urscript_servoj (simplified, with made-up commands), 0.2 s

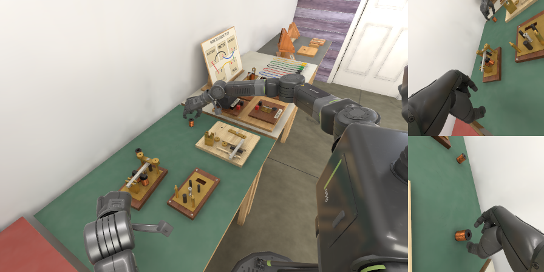R joints 72 63 -81 66 92 -31 -39, 610 -496 58, 28 -27 -92, 85 52 11, 23, tips 15 20 124, 15 74 125, 7 43 74, -10 40 66, -21 39 60. L joints 67 40 -56 96 70 -60 -21, 571 129 162, 33 2 -94, -45 88 -14, 25, tips 15 -19 124, 15 -74 125, 6 -44 75, -10 -40 66, -21 -39 60. Torso joints 317. Base. Camera 268 327 713, 23 -71 -66, -95 -32 0
right: servoj([1.2586, 1.0982, -1.4210, 1.1552, 1.6105, -0.5403, -0.6821])
right: rq_move(193)
right: set_thumb([0.015, 0.020, 0.124])
right: set_index([0.015, 0.074, 0.125])
right: set_middle([0.007, 0.043, 0.074])
right: set_ring([-0.010, 0.040, 0.066])
right: set_little([-0.021, 0.039, 0.060])
left: servoj([1.1632, 0.7068, -0.9806, 1.6690, 1.2182, -1.0461, -0.3656])
left: rq_move(189)
left: set_thumb([0.015, -0.019, 0.124])
left: set_index([0.015, -0.074, 0.125])
left: set_middle([0.006, -0.044, 0.075])
left: set_ring([-0.010, -0.040, 0.066])
left: set_little([-0.021, -0.039, 0.060])
set_torso([0.317])
set_base([0.000, 0.000, 0.0000])

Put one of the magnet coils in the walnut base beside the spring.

right: servoj([1.2379, 1.0874, -1.4177, 1.1397, 1.6190, -0.5227, -0.6964])
right: rq_move(194)
right: set_middle([0.007, 0.044, 0.074])
left: set_middle([0.007, -0.043, 0.074])
